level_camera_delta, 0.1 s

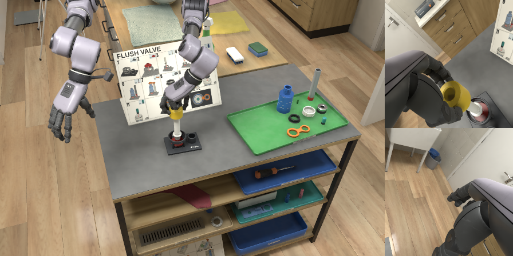R -339 758 817, 0 100 0, -52 0 -85, 96, tips 15 -12 123, 26 105 124, 5 106 125, -16 106 122, -40 102 103. L -60 877 1039, 1 100 0, 98 -1 21, 41, tips 15 -20 124, 23 -76 125, 5 -76 125, -12 -43 55, -28 -40 51. Base. Camera 1916, 0 68 73, 100 0 0

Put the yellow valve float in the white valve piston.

R500500500i500500500r500500500 L502507500500500500485t502479495i499511498m500511497r500500500l500500500 B500500500
